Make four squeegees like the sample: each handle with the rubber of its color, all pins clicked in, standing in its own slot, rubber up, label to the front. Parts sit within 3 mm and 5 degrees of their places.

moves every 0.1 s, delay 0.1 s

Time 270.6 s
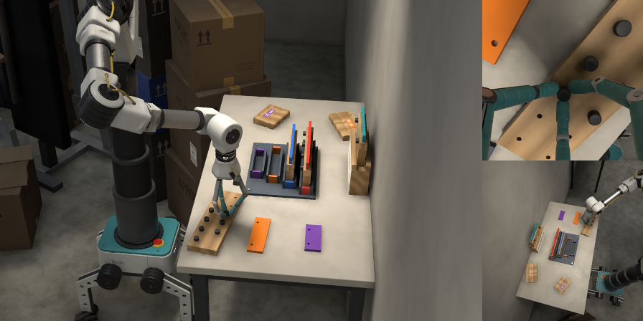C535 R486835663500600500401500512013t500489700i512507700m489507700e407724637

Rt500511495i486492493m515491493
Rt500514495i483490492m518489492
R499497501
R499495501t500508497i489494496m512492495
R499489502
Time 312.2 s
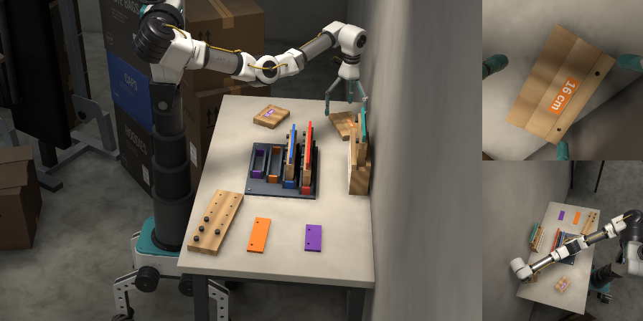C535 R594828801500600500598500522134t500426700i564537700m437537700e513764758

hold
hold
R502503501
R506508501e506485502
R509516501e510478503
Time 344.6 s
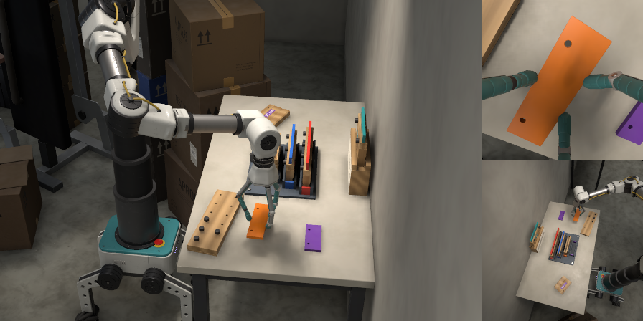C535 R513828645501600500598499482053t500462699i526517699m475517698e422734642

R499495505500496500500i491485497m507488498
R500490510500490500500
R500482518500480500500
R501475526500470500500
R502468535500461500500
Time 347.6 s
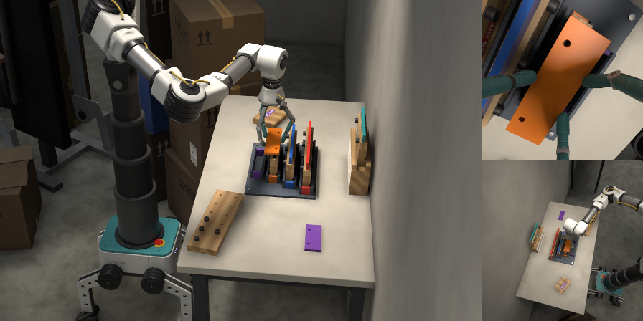C535 R521814731499600500401499510054t500461699i526516699m474515699e458738665

hold
hold
R499500501
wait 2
R499499501499500500500
hold
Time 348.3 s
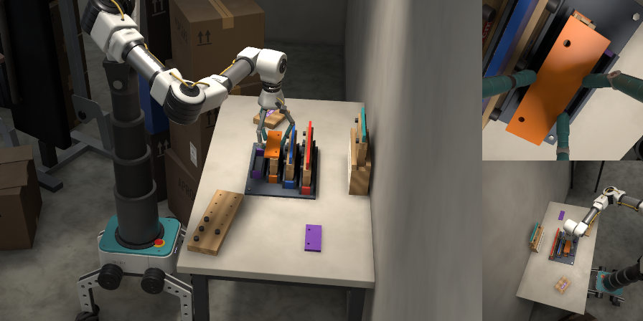C535 R521817731499600500401499510054t500461699i526516699m474515699e457739665

hold
R499498501t500509499i496493499m502494499
R499497501t500501500i499500500m500500501
Rt500499500i501500500m499500500
R500496501t500499500i502501500m498501500
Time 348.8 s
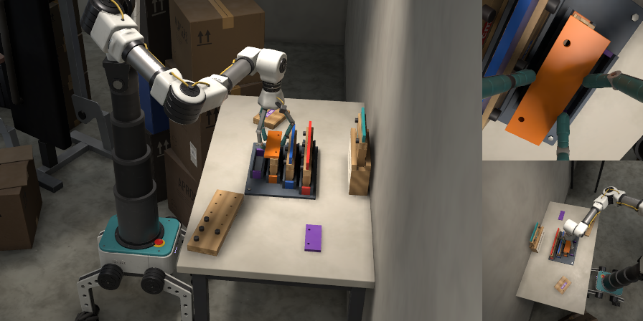C535 R521816731499600499401499510056t500459699i526517699m473516699e458739666

R499495502t500498500
R499493502t500498500i503501500m497501500
R499488502t500493500i510504500m490505500
R499483501t500495500
R499479501t500498500
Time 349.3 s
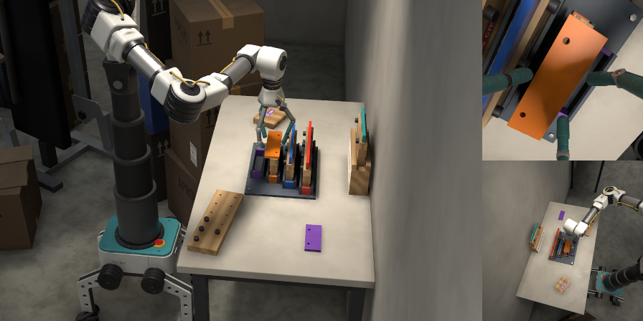C535 R521813731499600499401499510073t500452699i535521699m465521699e458738665

R499478501t500502500i503501500m497501500
R499484501t500503500
R499491501
hold
hold
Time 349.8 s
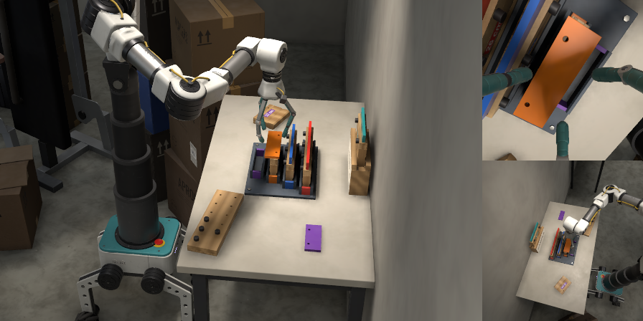C535 R521808731499600499401499510075t500455699i538522699m462522699e459736665

hold
R497499502500500496500t500503500i498499500m502499500
R494499502499500490500t500508500i493496500m507496500
R488501501498500481500t500512500i490494500m510494500
R483502502497500472500t500512500i490494500m510494500
R479502502497501465500t500512500i490494500m510494500e458511472
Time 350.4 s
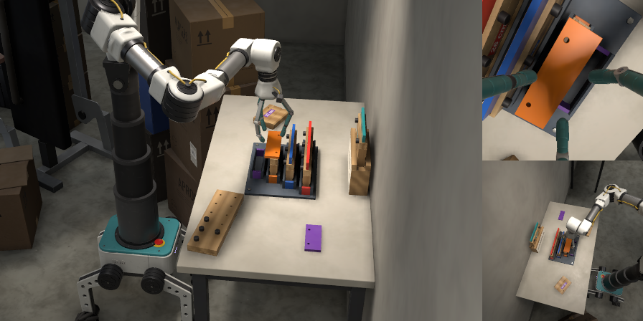C535 R520808731512599497401512510057t500465699i530517699m470517699e452738660

R478502504497501461500t500511500i490494500m510495500e455517475
R478504505497500459500t500505499i493496499m507496499e453524481
R479507506497500459500t500517495i479488493m521488493
R480511506497500459500t500501500i499500500m501499500
R482517505496500458500t500509498i490494497m510494497
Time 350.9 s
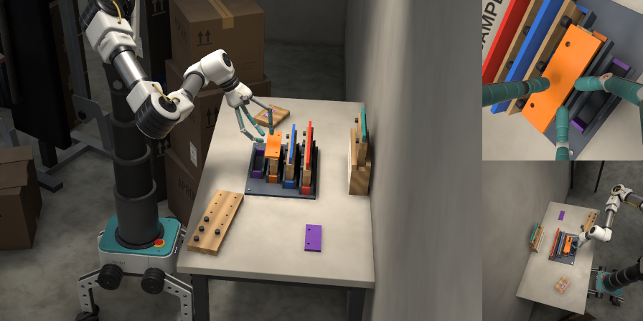C535 R516809730557582492419557509025t500480698i516509697m484509697e438745654

R484523504496499458500t500493503i510506504m490506504
R488527504495499458500
R495529504495499459500m492505503e482537520
R503526504496498464500e494531522
R511520503497498472500e503522520
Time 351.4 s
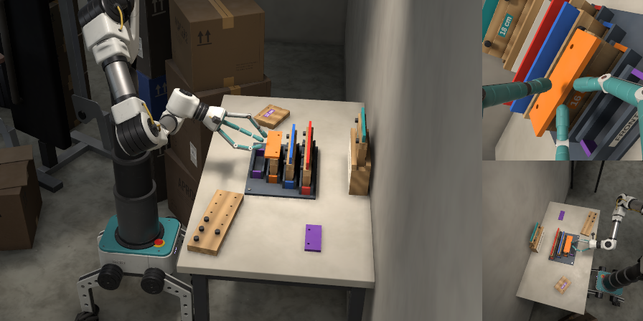C535 R514815731592537487463593505030t500479699i518511699m482511699e425762658

R513512502498498482500
R512506500
R509501500499500496500
hold
hold
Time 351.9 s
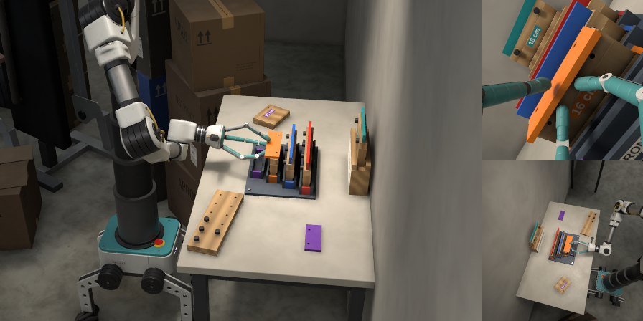C535 R519819731599512488488599502031t500479699i519511699m481511699e426768664

hold
hold
R499499501t500501500
Rt500505500i496498500m504498500
hold
Rt500505500i496498500m504498500
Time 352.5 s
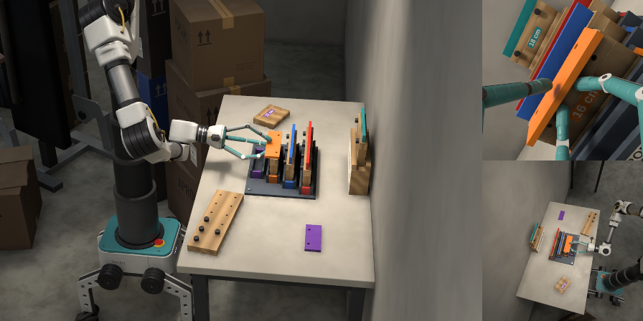C535 R519819731599512488488599501026t500482699i517510699m483510699e427768665

Rt500505500i496498500m504498500
Rt500505500i496498500m504498500
Rt500505500i496498500m504498500
Rt500499500i497497500m504497500
Rt500499500i496497500m504497500
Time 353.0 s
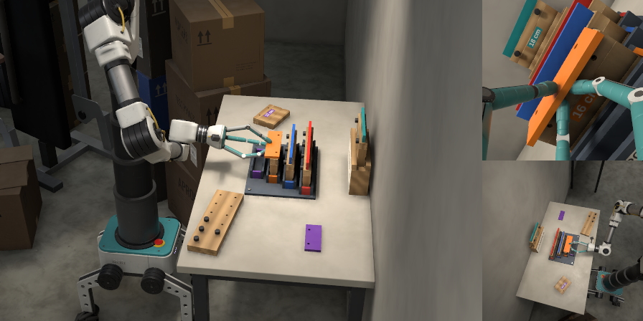C535 R519819731599512488488599501014t500487700i511507699m489507700e426768665

Ri496497500m504497500
Ri496497500m504497500
Ri495497500m505497500
Ri495497500m505496500
Ri494496499m506496499
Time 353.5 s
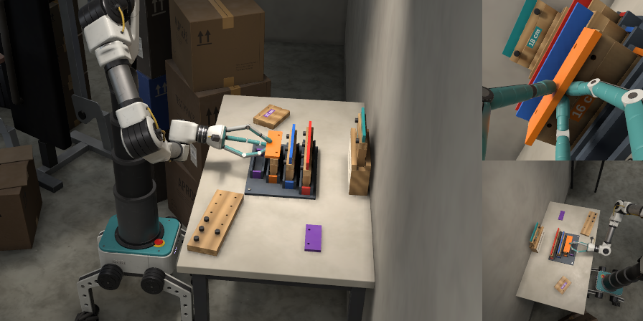C535 R519819731599512488488599501008t500485700i507505700m493505701e426768665

Rt500504499i496497498m504497498
Rt500509497i492495495m509494495
Rt500512496i488492494m513492494
R499497501m512492494
R499495501500500501500t500511496
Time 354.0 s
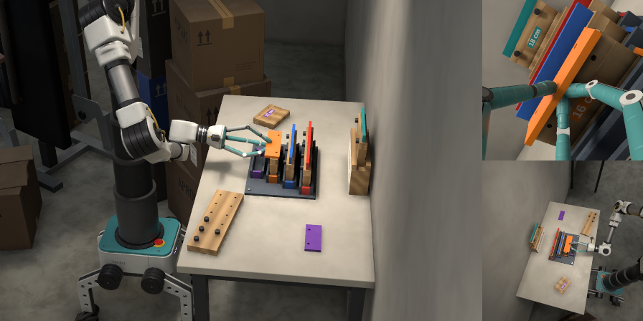C535 R519819731599512488488599501004t500486699i505504699m496504700e426768665

R500489501501500506500
R500482500501500512500
R502473500502500522500
R503467500503500532500
R504464501504500539500
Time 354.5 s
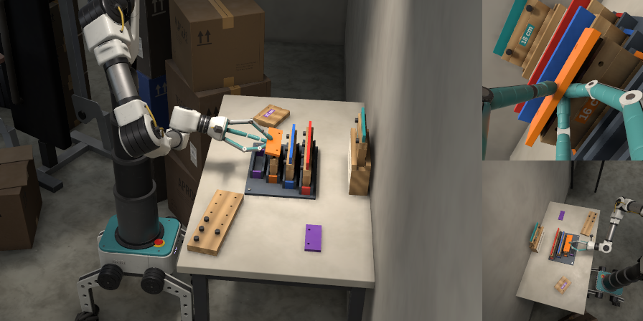C535 R520814730595528488472596503004t500487699i505504699m496504699e426764661

R504467502504499541500
R504471503504499541500
R505477504502500541500
R507481503500501542500
R509487504498502542500
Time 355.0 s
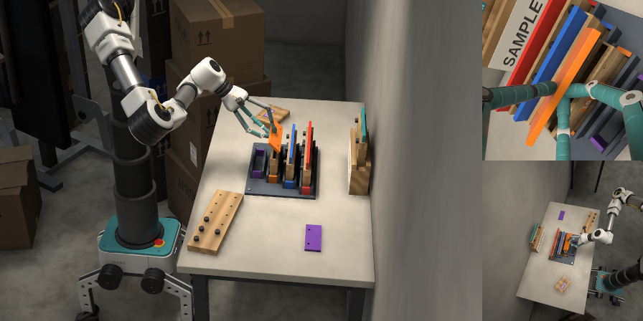C535 R521806730566575490426566508004t500487699i505504699m496504699e435749655

R511491504497502541500
R509494504497502534500
R506495504498501526500
R502497503499501516500
hold
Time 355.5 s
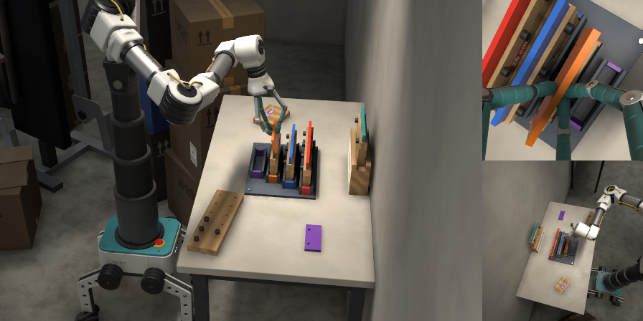C535 R523805730521597486403523509004t500487699i505504699m496504699e457738664

hold
hold
hold
R500502501499501500500
R500505501499502501500
R501506501499502503500
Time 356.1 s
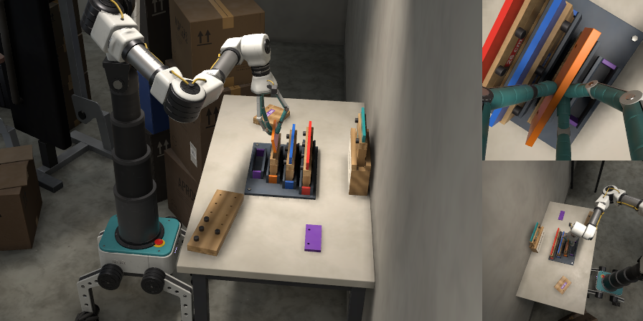C535 R523805730519597486403520509004t500487699i505504699m496504699e458737665

R501504501500501504500
R501502501500501505500
R501500502500501506500
R501500501500501507500
R501499502501501508500
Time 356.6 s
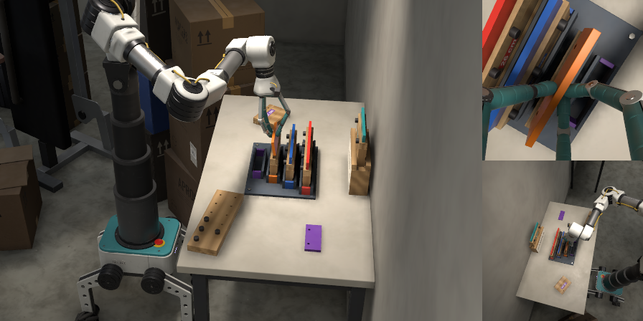C535 R523807730513598485402515511004t500487699i505504699m496504699e460738667

R501499502501501509500
R501498502501501509500
R504499502501501509500
R507500501501501508500
R506500502500501506500
